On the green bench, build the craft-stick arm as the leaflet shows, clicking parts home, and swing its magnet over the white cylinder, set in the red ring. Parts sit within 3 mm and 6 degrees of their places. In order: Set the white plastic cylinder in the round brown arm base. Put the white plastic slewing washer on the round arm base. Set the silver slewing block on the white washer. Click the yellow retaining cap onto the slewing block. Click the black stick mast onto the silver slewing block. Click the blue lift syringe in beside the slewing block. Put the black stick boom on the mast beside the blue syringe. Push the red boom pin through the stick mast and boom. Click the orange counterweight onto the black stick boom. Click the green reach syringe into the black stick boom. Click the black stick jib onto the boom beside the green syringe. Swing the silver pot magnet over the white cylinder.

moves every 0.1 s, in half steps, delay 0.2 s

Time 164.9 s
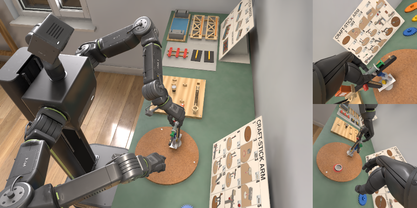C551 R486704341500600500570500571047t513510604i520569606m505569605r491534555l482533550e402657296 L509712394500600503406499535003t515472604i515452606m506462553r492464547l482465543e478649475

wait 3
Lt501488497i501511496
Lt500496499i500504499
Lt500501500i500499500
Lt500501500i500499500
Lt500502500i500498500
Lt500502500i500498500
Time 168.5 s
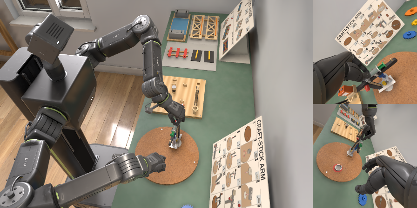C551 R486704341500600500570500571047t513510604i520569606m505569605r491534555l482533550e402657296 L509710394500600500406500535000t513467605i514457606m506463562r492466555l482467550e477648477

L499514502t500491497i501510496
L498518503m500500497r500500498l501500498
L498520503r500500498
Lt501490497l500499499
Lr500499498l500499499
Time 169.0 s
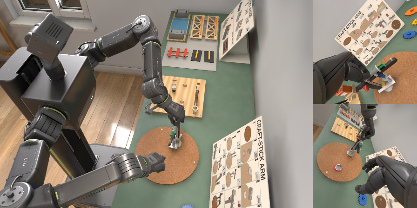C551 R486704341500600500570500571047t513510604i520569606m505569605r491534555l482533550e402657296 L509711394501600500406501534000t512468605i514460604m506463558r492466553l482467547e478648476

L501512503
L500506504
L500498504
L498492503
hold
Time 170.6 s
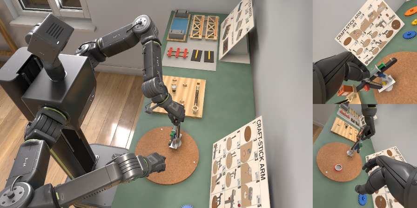C551 R486704341500600500570500571047t513510604i520569606m505569605r491534555l482533550e402657296 L509710394500600500406500535000t512465605i515458605m506463558r492466551l482466546e477648477

L498474503m500500498r500500498l500499498
L498478503m500500498r500499498
Lt503487495i502512495m500499498
Lt504488496i502511496m500499499
hold
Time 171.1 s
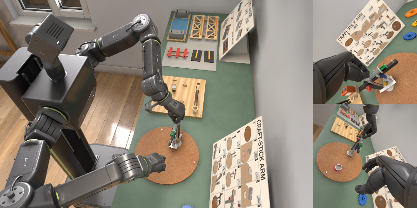C551 R486704341500600500570500571047t513510604i520569606m505569605r491534555l482533550e402657296 L509706395500600500406500534000t510465604i514459605m506463554r492465548l482465544e477647477

Lt502495499i498504499
Lt502500500i498498501m500501503r500500502l501501502
Li499497501m500501505r500501504l501501504
Lt502499499i500496501m500501505r500501504
Lt501506501i500491502m499501509r500501502l500501502
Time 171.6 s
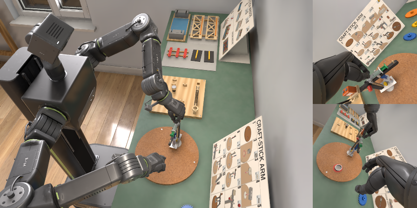C551 R486704341500600500570500571047t513510604i520569606m505569605r491534555l482533550e402657296 L509706394500600500406500535000t511467605i515458605m506463556r492465550l482466545e477647477

Lt500520502i500475503m498493528r500500502l500500501
Lt501535501i503460501m499471543l500500501
Lt501534499i504461498m500452539r500501502
Lt501526497i505476497m500457521r499500502l500501502
Lt501514497i503487497m502472505l500501502
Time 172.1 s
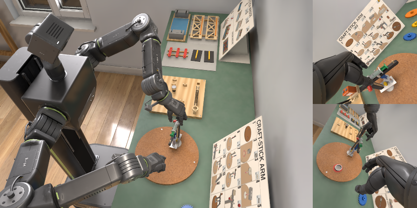C551 R486704341500600500570500571047t513510604i520569606m505569605r491534555l482533550e402657296 L509706394500600500406500535052t512496607i517423608m504441601r492466553l482466548e477647477

Lm501487499r500500502l500500501
Lr500500501l500500501
L503498514t500495501i500506501m500505500
L515498537500498500500t500489501i500511501m500512500e495498527
L531500570500496500500t500485501i500511500m500512500
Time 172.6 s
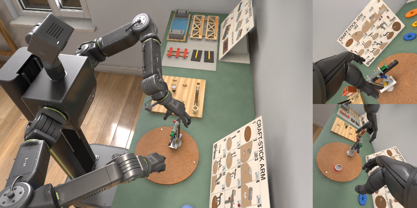C551 R486704341500600500570500571047t513510604i520569606m505569605r491534555l482533550e402657296 L509706395500600500406500535081t513509604i520413605m505412605r492466555l482467550e477647477

L545500599500494500500t500488500m500511500
L554500623500492500500t500490500i500506499m500512500
L560500634500492500500t500489500i500510500m500512500e481520603
L563502640500490500500t500489500i500512500m500512500e474520601
L563502640501490498500t500495500i500511500m500505500e471522595
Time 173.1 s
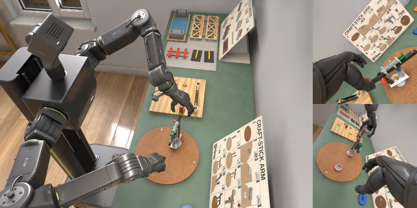C551 R486704341500600500570500571047t513510604i520569606m505569605r491534555l482533550e402657296 L517706412500600500405500531048t513491605i520429605m505432606r491466556l482467550e475649492

L563502640501490498500t500497500i500505500m500504500e467522590
L564502638501492498500t500501500i500501500
L564504638500492500500t500495499i500502499m500504499r500500499l501500499
L562508635500492500500t500497500i500501500m500501500r501500500l501500500
L556518624500490500500t500494499i500503499m500502499r500500499
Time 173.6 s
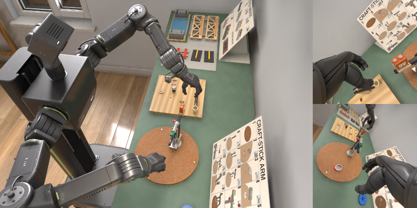C551 R486704341500600500570500571047t513510604i520569606m505569605r491534555l482533550e402657296 L530706438501600500403501526033t513484605i520438605m505440605r491466555l482467550e468653510

L547534605501490498500t499500500i501500500m500499500r500500501e482526538
L535546582501492498500t500501500e489526526
L522556553503494499500
L512552531
L503538514500496500500
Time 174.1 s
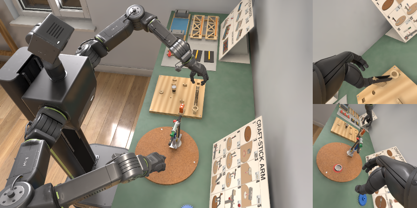C551 R486704341500600500570500571047t513510604i520569606m505569605r491534555l482533550e402657296 L539713458501600500402501520029t513482604i520440605m505440605r492466556l483467550e464659518

hold
hold
hold
hold
hold
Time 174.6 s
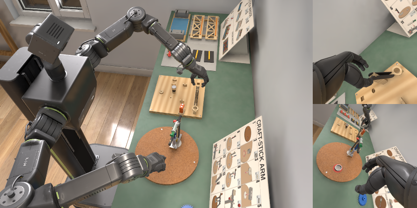C551 R486704341500600500570500571047t513510604i520569606m505569605r491534555l482533550e402657296 L539718459500600500402500519030t513482604i520439605m505440605r492466556l483467550e465661519

hold
L498498499
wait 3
L498514499
L497530501500502500500
L497542501
L497542501
L497530501
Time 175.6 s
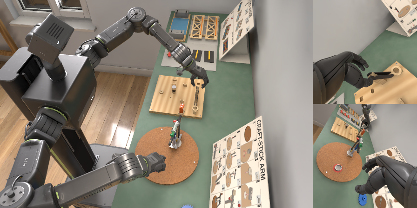C551 R486704341500600500570500571047t513510604i520569606m505569605r491534555l482533550e402657296 L539721459500600500402500519030t513482604i520439605m505440605r492466556l483467550e465662519

hold
hold
hold
hold
Lt500497500i499502500m500502500
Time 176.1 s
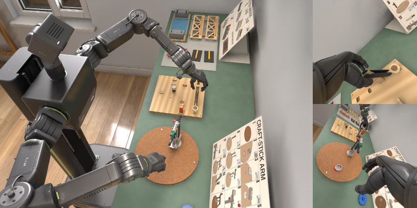C551 R486704341500600500570500571047t513510604i520569606m505569605r491534555l482533550e402657296 L539725459500600500402500519030t513482604i520439605m505440605r492466556l483467550e466664518

Lt500495500i499504500m500504500
Lm500504500
Lt500496500i500504500m500504500
Lt500496500i500504500m500504500
Lt500496500m500504500
Lt500496500i500504500m500504500
Lt500496500i500504500m500504500
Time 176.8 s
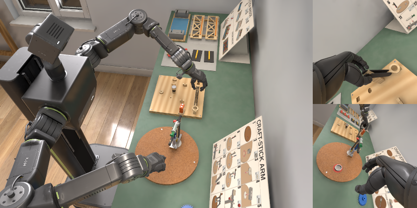C551 R486704341500600500570500571047t513510604i520569606m505569605r491534555l482533550e402657296 L539725459500600500402500519017t513475604i520445605m505446605r492466556l483467550e466664518

Lt500501500i500504500m500504500
Li500504500m500501500
Lt500495499i500501500m500501499r500500499
Lt501487496i500502499m500503498r500500498l500500498
Lt501480494i499505498m500507497r500500497
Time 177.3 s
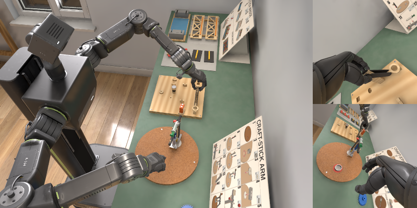C551 R486704341500600500570500571047t513510604i520569606m505569605r491534555l482533550e402657296 L539725459500600500402500519013t513476605i520450605m505450605r492466556l483467550e466664518

Lt502481493i499507497m500508496
Lm499509496r500500498l501500498
Li499508497r500500498
Lr500500498l501500498
Lr500500498l500500498
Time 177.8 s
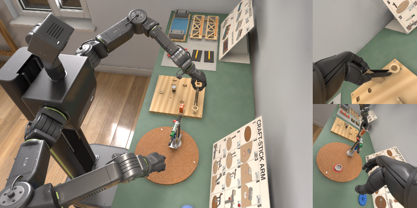C551 R486704341500600500570500571047t513510604i520569606m505569605r491534555l482533550e402657296 L539725459500600500402500519010t513472604i520449605m505450605r492466553l483467548e466664518

hold
Lr500500498l500500498
hold
L499496502m500508497r500500498l500499498
L499484502
L499470502
L498450499t501483494r500499499l500499499
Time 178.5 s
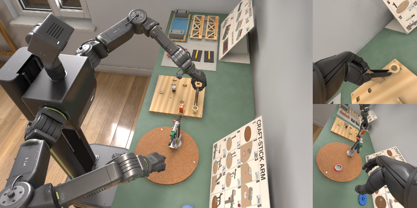C551 R486704341500600500570500571047t513510604i520569606m505569605r491534555l482533550e402657296 L539725459500600500402500519010t513472604i520450605m505450605r492467549l482466544e466664519

L495438497e495472497
L479434485501502498500
L456438472501506498500
L429446451501508498500r499499499l500499500
L406454435499512497500
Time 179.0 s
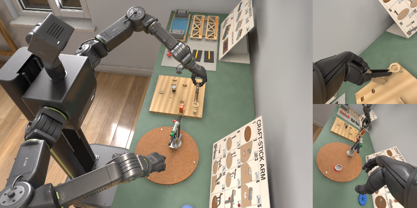C551 R486704341500600500570500571047t513510604i520569606m505569605r491534555l482533550e402657296 L537714458501600500402501520010t513472604i520450605m505450605r492466548l482465543e464659519

L391462425499514497500
L383466419499514497500e493472496
L380468417499516497500e499466483
L381468415499516497500
L382468413498516496500
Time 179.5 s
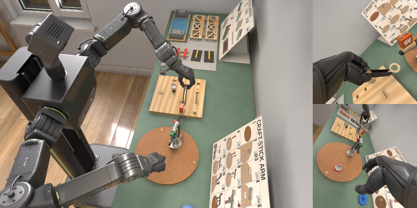C551 R486704341500600500570500571047t513510604i520569606m505569605r491534555l482533550e402657296 L518707444504600500404503528010t513472604i520450605m505450605r491465547l482465543e462655519

L386468411498516496500
L398466402498516496500e522454436
L414464390499516497500e529448417
L441462376499518497500e534448397
L467462368498518496500e534454385
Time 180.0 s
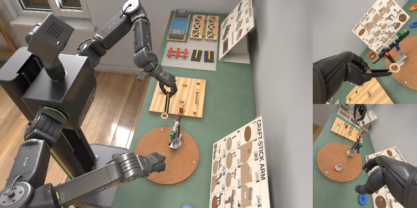C551 R486704341500600500570500571047t513510604i520569606m505569605r491534555l482533550e402657296 L498700426507600498408507538010t513472604i520450605m505450605r491465547l482465543e465646510

L492462362497518498500e531466381
L508462362497516498500e528476379
L519464362497516498500e526486378
L524470363496514495500e522494381
L525494373496514495500e521508387
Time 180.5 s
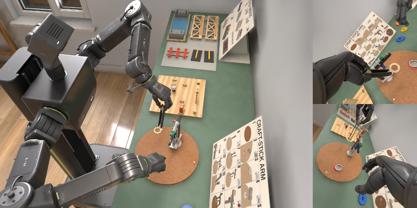C551 R486704341500600500570500571047t513510604i520569606m505569605r491534555l482533550e402657296 L496693400508600497412508548010t513472604i520450605m505450605r491465547l482465543e471639488

L522520385496514495500
L518548415
L512564444
L508570472498504496500
L503564488
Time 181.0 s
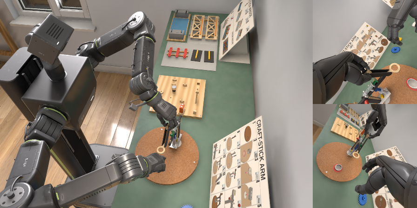C551 R486704341500600500570500571047t513510604i520569606m505569605r491534555l482533550e402657296 L501697379509599496416510554010t513472604i520450605m505450605r491465547l482465543e475642469

L499544497
L500524500498500499500
hold
hold
hold
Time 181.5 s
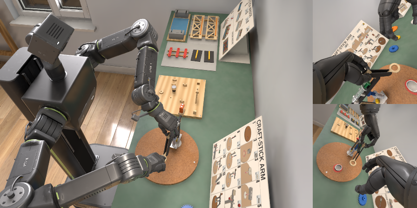C551 R486704341500600500570500571047t513510604i520569606m505569605r491534555l482533550e402657296 L501705377510599495417512555010t513472604i520450605m505450605r491465547l482465543e477647467

L498498503
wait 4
L498498503
hold
hold
L498498503499502497500
L495498504500504496500i498508497m500509495r500499500
L495500504500506493500e497494501
L495504504
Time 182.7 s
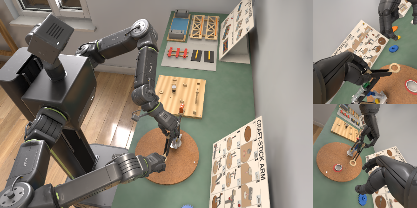C551 R486704341500600500570500571047t513510604i520569606m505569605r491534555l482533550e402657296 L501705377511599495417512555010t513472604i520450605m505450605r491465547l482465543e477647467

L498508503499502497500
L498512503
L501512503
L502508501
L504506500502498501500
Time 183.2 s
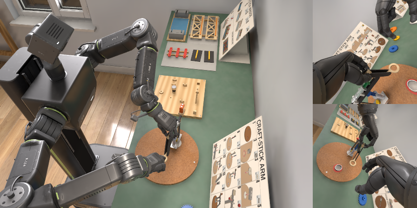C551 R486704341500600500570500571047t513510604i520569606m505569605r491534555l482533550e402657296 L501707377513599494419514557010t513472604i519450605m506450604r491464547l482465543e477647467

L503504499502492504500
L503506499503484507500
L503508499503476511500
L503510499505470515500
L502510501505468515500
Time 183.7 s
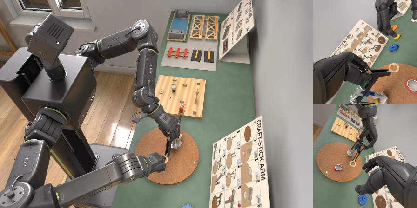C551 R486704341500600500570500571047t513510604i520569606m505569605r491534555l482533550e402657296 L502708377511599496416512553010t513472604i519450605m506450604r491464547l482465543e477648465

L500510500506472513500
L499510502
L499512502502490504500
L498512503
L498514503
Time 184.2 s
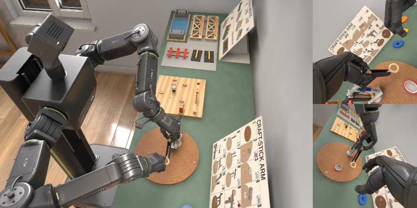C551 R486704341500600500570500571047t513510604i520569606m505569605r491534555l482533550e402657296 L502710377503600501407503538010t513472604i519450605m506450604r491464547l482465543e477649460

L498514503
L499512502
hold
hold
hold
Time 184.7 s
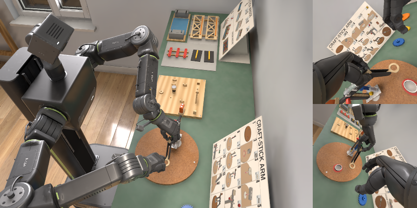C551 R486704341500600500570500571047t513510604i520569606m505569605r491534555l482533550e402657296 L502713377503600501407502537010t513472604i519450605m506450604r491464547l482465543e477650459

hold
L498500503498500503500
L499500502496500507500e501500503
L501498503495500509500e501502505
L501498503t502483494m499508497
hold
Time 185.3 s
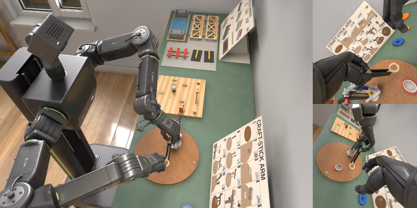C551 R486704341500600500570500571047t513510604i520569606m505569605r491534555l482533550e402657296 L502714377501600500407501537010t513472604i519450605m506450604r491464547l482465543e477650460

hold
hold
Rt500505500i500495500m500495500 Lt501491498i499504499m499504499
Lt499500500i500501500m501500500
Rt500505500i500495500m500495500 Lt500501500i500499500m500499500
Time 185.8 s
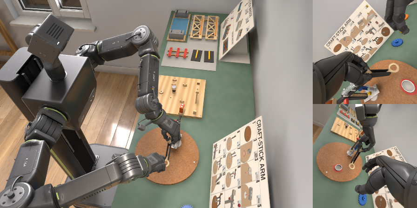C551 R486704341500600500570500571047t513510604i520569606m505569605r491534555l482533550e402657296 L502713377499600499407499537010t514472604i519450605m506450605r491464547l482465543e477650460

Rt500504500i500494500m500495500 Lt500501500i500498500m500498500
Rt500504500i500494500m500495500 Lt500501500i500497500m500498500
Rt500504500i500494500m500495500 Lt500502500i500497500m500497500
Rt500504500i500494500m500495500 Lt500508500i500493500m500492500r500500501l500502502
Rt500504500i500494500m500495500 Lr500502505l500501502
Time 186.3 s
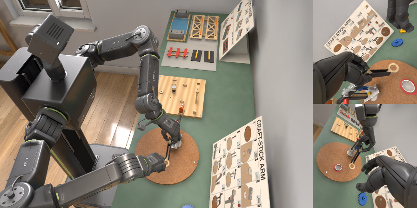C551 R486704341500600500570500571031t513517605i520560606m505560605r491534555l482533550e402657296 L502713377499600499407499537015t513475605i519447605m506448605r491464547l482465543e478650460

Rt500504500i500494500m500495500 Lr500501504l501502505
Rt500504500i500494500m500495500 Lt499502500i500498500l500501502
Rt500505500i500494500m500495500 Lm500499500r500502503l500500501
Rt500505500i500493500m500495500 Lr500502503l500500501
Rt500505500i500493500m500495500 Lr500501503
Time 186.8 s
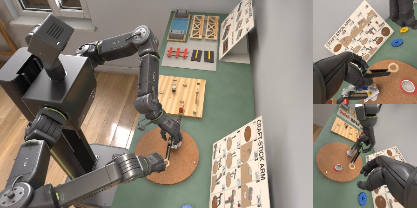C551 R486704341500600500570500571017t513522605i520551606m505553605r491534555l482533550e402657296 L502713377499600499407499537030t513482605i519440605m506440605r491465551l482467547e478650460

Rt499505500i499493499m500495500
Rt499505500m500495500 Ll500500501
Rt500505500m500495500 Lr500499501l500500501
Rt500505500m500495500 Ll500500501
Rt500505500m500497500 Ll500500501
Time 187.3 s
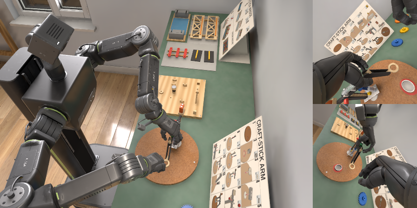C551 R486704341500600500570500571002t512529605i520542605m505546605r491534555l482533550e402657296 L502713377499600499407499537030t512482605i519440605m506440605r492467555l482467548e478650460

R495496516500496500500t500505500 L498494503
R487494541500490500500t501506498i500498499m500497498 L498486503l501500501
R482492573500482500500t501512495i499495498m499494497r500500498l500500498 L498476503
R482490601500472500500t500505498i500498499m500498498l501500498 L498466503
R495488618500466500500m500498499r500500497 L502458513
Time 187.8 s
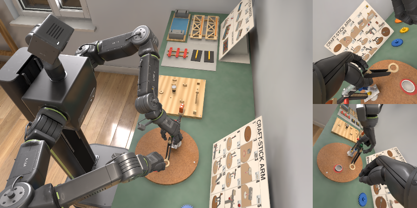C551 R485703344500600500568500573000t513534605i520542605m506542605r491534555l482533550e403656296 L502713377499600499407499537030t512482605i519440605m506440605r492466555l482467549e477650461

R517486624500462500500l501500498 L509454528
R543488614500462500500r500500498 L518454555
R566488600500464500500i499498500r500501498l500501499 L530456583e498482578
R578494584501468498500m499498499l500501499 L536462603503500499500e496484593
R578498568501472498500 L539466614503498499500e491488602
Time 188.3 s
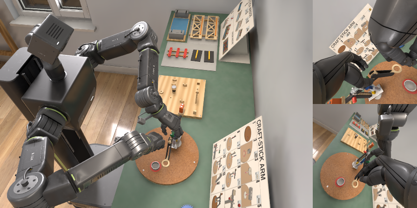C551 R487701365500600499551501586000t513535604i520542605m506542605r492534552l483533547e419650304 L504705381499600498407500537030t512482605i519440605m506440605r492466556l482467550e477646468

R566510553503478499500 L539470614e489496601
R550522537503484499500 L537474610e486502597
R532526524501490498500 L534480602e485506587
L530488590
L525498575502498501500
